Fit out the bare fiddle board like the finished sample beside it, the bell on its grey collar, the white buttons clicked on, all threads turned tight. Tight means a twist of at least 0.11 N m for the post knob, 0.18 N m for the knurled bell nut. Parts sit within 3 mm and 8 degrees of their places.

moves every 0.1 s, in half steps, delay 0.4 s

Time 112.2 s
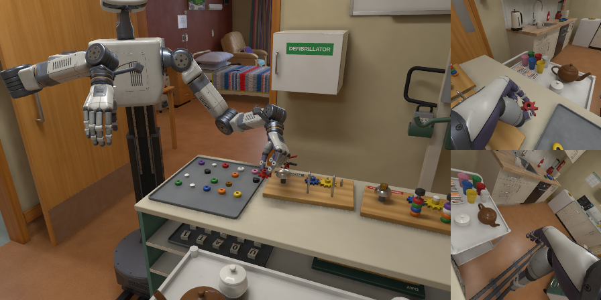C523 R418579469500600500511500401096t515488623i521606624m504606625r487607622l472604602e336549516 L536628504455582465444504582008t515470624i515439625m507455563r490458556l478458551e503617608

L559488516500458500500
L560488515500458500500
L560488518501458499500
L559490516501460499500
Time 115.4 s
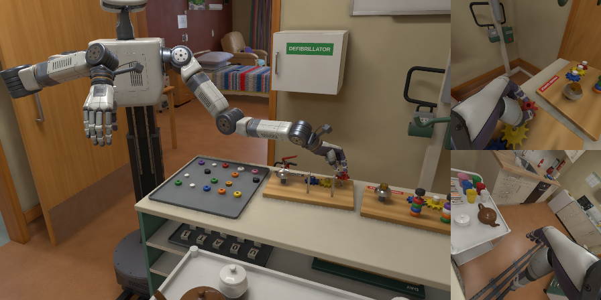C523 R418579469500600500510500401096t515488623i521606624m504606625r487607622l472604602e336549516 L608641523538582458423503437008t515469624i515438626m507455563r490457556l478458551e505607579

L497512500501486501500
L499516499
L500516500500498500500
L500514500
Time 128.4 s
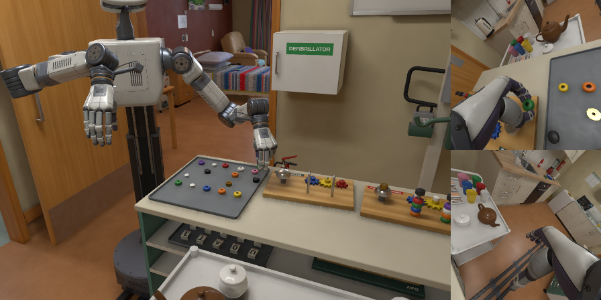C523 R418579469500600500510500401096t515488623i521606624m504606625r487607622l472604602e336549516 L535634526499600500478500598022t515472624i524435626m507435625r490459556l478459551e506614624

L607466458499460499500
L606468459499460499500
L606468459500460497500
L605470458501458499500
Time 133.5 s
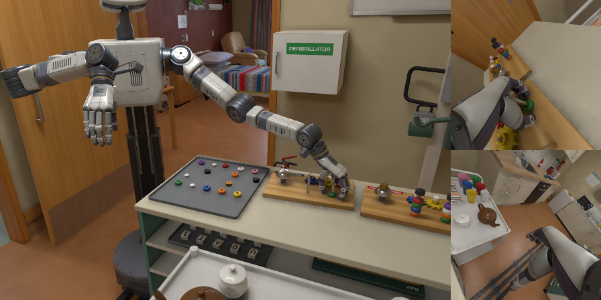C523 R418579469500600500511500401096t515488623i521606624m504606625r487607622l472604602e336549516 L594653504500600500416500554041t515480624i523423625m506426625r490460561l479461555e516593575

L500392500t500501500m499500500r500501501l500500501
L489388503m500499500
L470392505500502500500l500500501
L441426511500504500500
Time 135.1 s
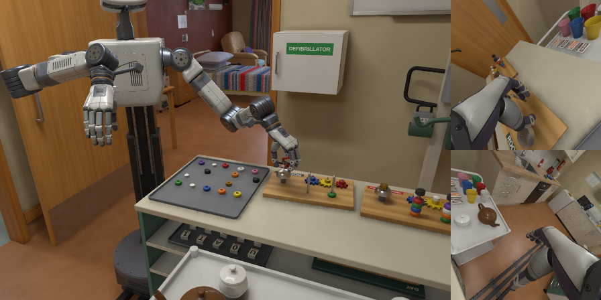C523 R418579469500600500511500401096t515488623i521606624m504606625r487607622l472604602e336549516 L548629512501600500424501564040t515481624i524426625m507426625r490460566l479461560e508613602

L385528521500510500500
L388530521500510500500
L392536520501510501500
L414546516501508501500
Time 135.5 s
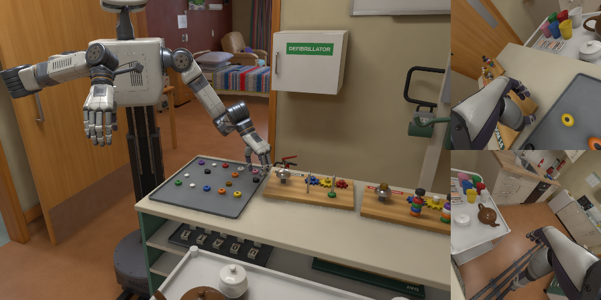C523 R418579469500600500510500401096t515488623i521606624m504606625r487607622l472604602e336549516 L524635516500600500429500570040t515481624i524426625m507426625r490460566l479461560e499620610

L451556509
L482550502
L497530500
L500510500
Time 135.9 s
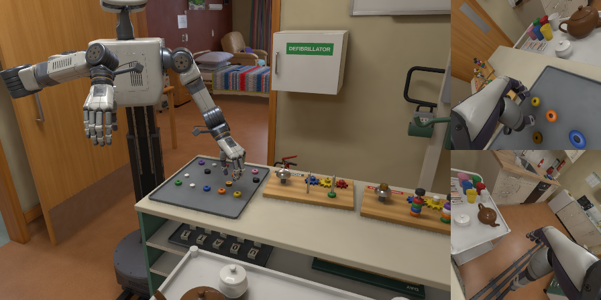C523 R418579469500600500511500401096t515488623i521606624m504606625r487607622l472604602e336549516 L501641521500600500434500575040t515481624i524426625m507426625r490460566l479461560e490625616

hold
L500500500
hold
hold
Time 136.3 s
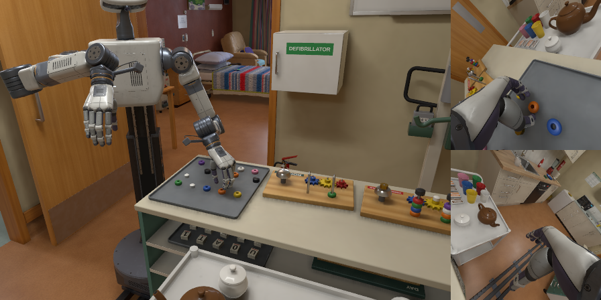C523 R418579469500600500511500401096t515488623i521606624m504606625r487607622l472604602e336549516 L494650522500600500435500576040t515481624i524426625m507426625r490460566l479461560e485627620

L503514500
L503526500
L500532500
L500526500e502498510
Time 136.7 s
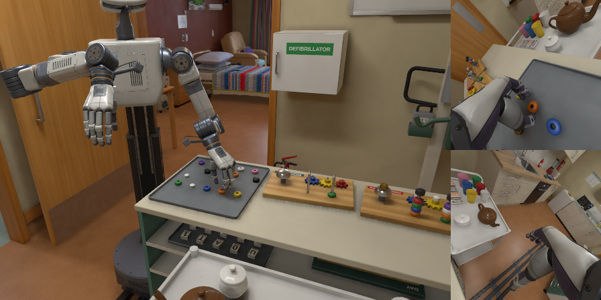C523 R418579469500600500511500401096t515488623i521606624m504606625r487607622l472604602e336549516 L494651522500600500435500576040t515481624i524426625m507426625r490460566l479461560e485627620

L500518500
L500508500
L500504500
hold
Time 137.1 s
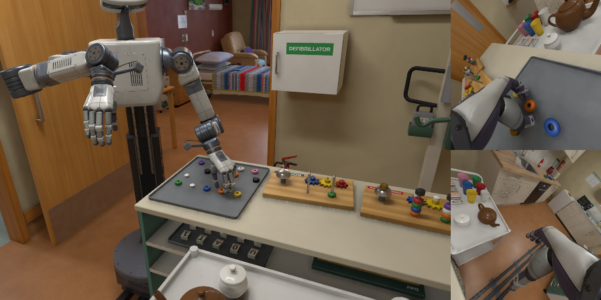C523 R418579469500600500510500401096t515488623i521606624m504606625r487607622l472604602e336549516 L495655522500600500435500576040t515481624i524426625m507426625r490460566l479461560e484627621

hold
Lt500494500i500505500m500505500
Lt500488500i500511500m500511500
Li500511500m500511500
Lt500499500i500501500m499500500
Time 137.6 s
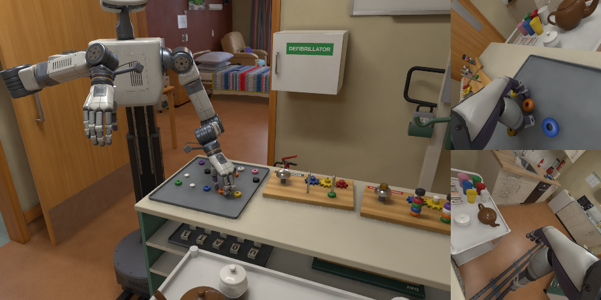C523 R418579469500600500511500401096t515488623i521606624m504606625r487607622l472604602e336549516 L495657522500600500435500576040t515481624i524426625m507426625r490460566l479461560e484627622

Lt501496499i499501499m500500499r500500499l500500499
Lt501491498i499502499m500502499r500500497l500500497
L500496500t501489498i499506499m500506499l501500497
L504468498t501494498i500504499m500504499r500500497
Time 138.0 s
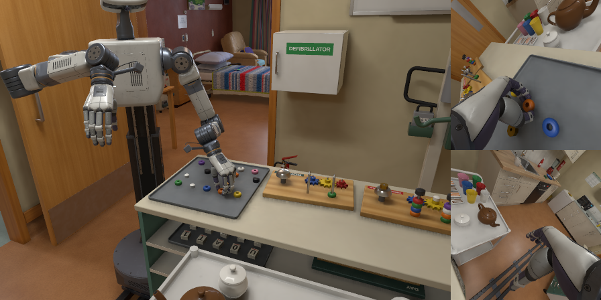C523 R418579469500600500510500401096t515488623i521606624m504606625r487607622l472604602e336549516 L495657522500600500435500576024t515473624i524434626m507434625r490460566l479461560e484627622

L517440497t500495499i500505499r500500497l501499498
L551432490499496501500l500500498
L583444484500492500500t500494499i499503499r500500497l500500498
L603456481500490500500t501493498r500500497l500500498
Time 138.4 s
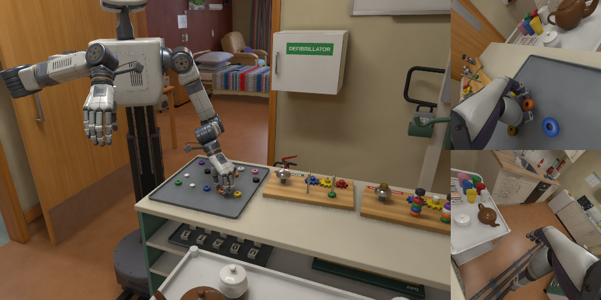C523 R418579469500600500511500401096t515488623i521606624m504606625r487607622l472604602e336549516 L495657522500600500435500576023t515471624i523433625m506434625r490460563l479461557e484627622

L610462479500490500500
L608464480500492500500r500499498l500499498
L608464480500492500500
L610462479499490499500t500492498i500505499m500504499l500499498e550466467
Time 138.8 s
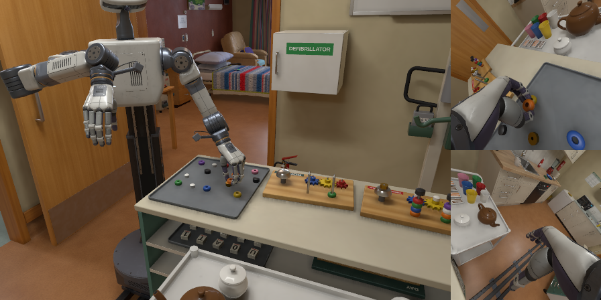C523 R418579469500600500511500401096t515488623i521606624m504606625r487607622l472604602e336549516 L506644519500600500432500574023t515472624i524434625m506434625r490460560l479460555e490625617

L608464480499490499500r499499499
L608464480500490500500t500491498m500505499
L608466480500490500500r499499499l500499499
L607464479500490497500t501490498i499505499r500499499
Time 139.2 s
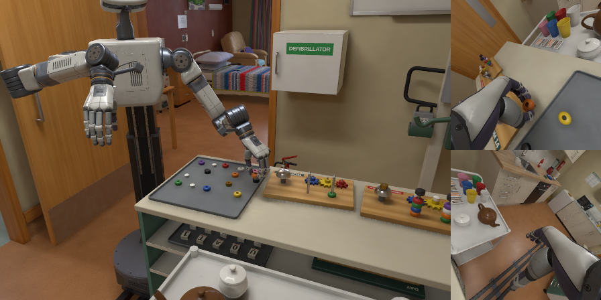C523 R418579469500600500511500401096t515488623i521606624m504606625r487607622l472604602e336549516 L529637515499600500428499569023t515472624i523434625m506434625r491459558l479459553e499620610

L607464479500490497500
L610462479499490499500r500499499
L608464480500490500500m499505498
L608466480500490500500
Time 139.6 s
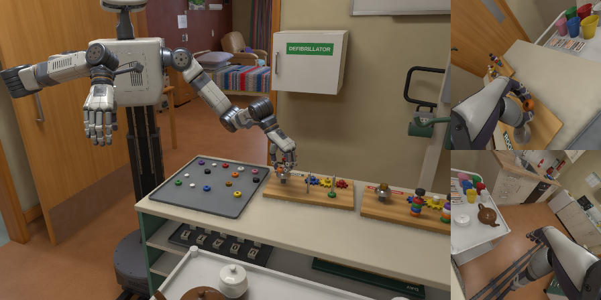C523 R418579469500600500510500401096t515488623i521606624m504606625r487607622l472604602e336549516 L551630511499600500423499564022t515472624i524434625m507434625r490458557l478458551e509612602

L605470481499492499500
L600492481500492497500
L584520483500492497500
L552546488
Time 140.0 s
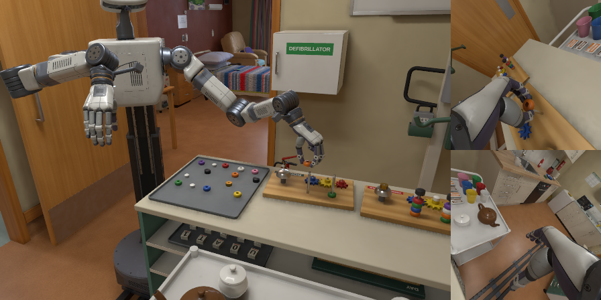C523 R418579469500600500510500401096t515488623i521606624m504606625r487607622l472604602e336549516 L573622507499600500419499559022t515471624i524434625m506434625r490457556l478458551e516602592

L522556494
L504544498
L500522500
hold
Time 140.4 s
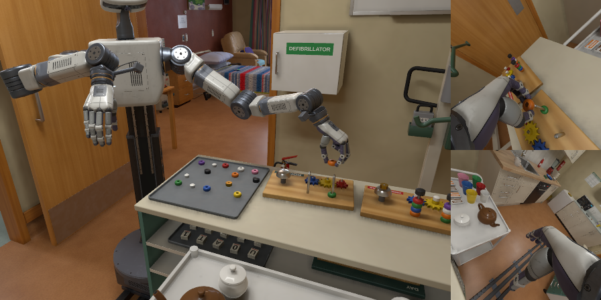C523 R418579469500600500510500401096t515488623i521606624m504606625r487607622l472604602e336549516 L592622504499600500416499554022t515471624i524435625m506434625r490457556l478458551e521590581

L499502499
L499502499
hold
hold
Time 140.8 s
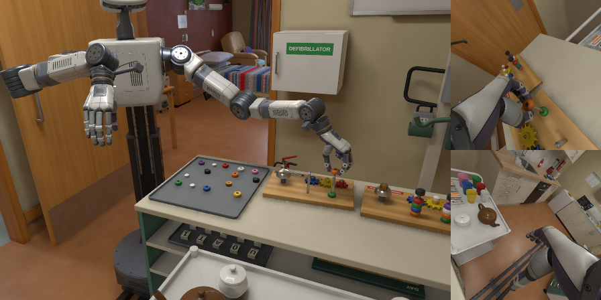C523 R418579469500600500511500401096t515488623i521606624m504606625r487607622l472604602e336549516 L594629504500600500416500554022t515471624i524435625m506434625r490457556l478458551e520590579

hold
L500502503
L500504503
L501506501
L500506500
L500506500t500490498
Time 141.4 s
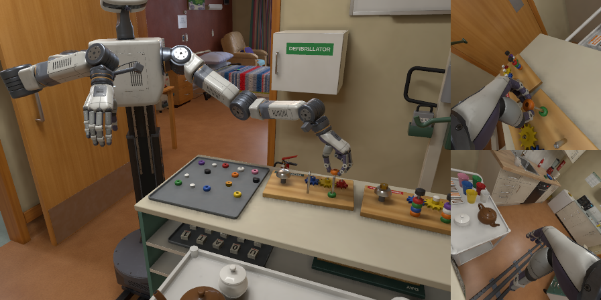C523 R418579469500600500511500401096t515488623i521606624m504606625r487607622l472604602e336549516 L594630503500600500416500554022t515471624i524435625m506434625r490457556l478458551e520590579

L500508500
L500506500
L500506500
hold
